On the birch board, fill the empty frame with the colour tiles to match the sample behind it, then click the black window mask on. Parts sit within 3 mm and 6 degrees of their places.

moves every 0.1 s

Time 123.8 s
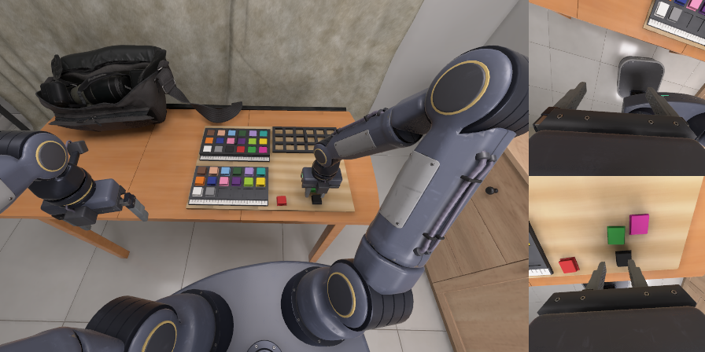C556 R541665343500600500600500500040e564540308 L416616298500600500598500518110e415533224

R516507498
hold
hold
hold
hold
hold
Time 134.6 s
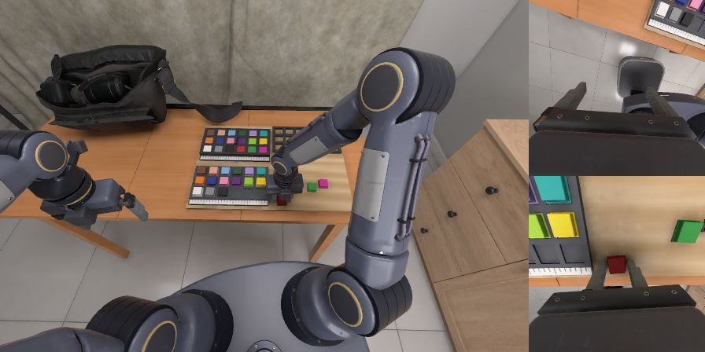C556 R513671341500600500600500506039e545545319 L416616298500600500598500518110e415534223

hold
hold
hold
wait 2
R499489500
R495480500
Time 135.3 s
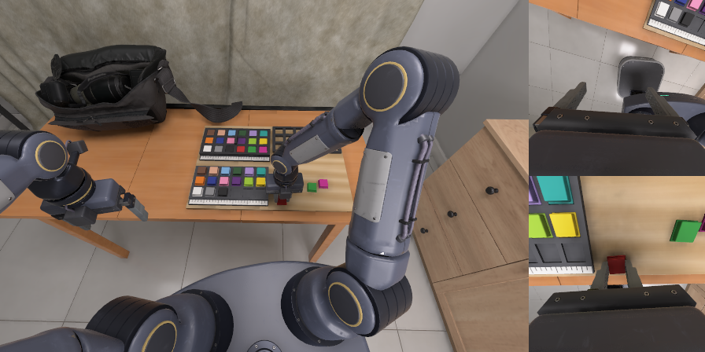C556 R513669341500600500600500506029e546544318 L416616298500600500598500518110e415534223

R478477503499501499500
R460481506497502497500
R447487509496503496500
R446495509497503497500
R445499508497503497500
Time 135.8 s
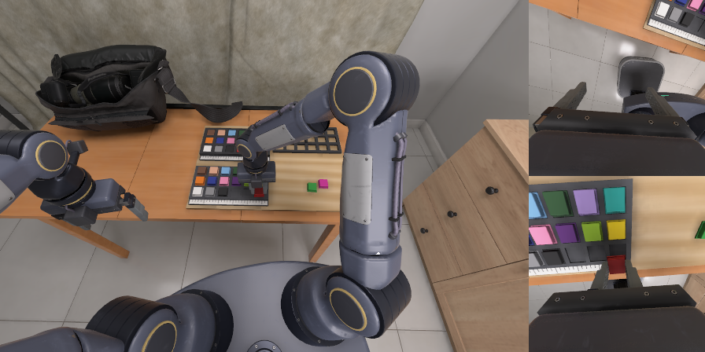C556 R490662345505600495600495502029e535546319 L416616298500600500598500518110e416534223

R446501508497503497500
R455505507
R466507506
R484505503
R495502500
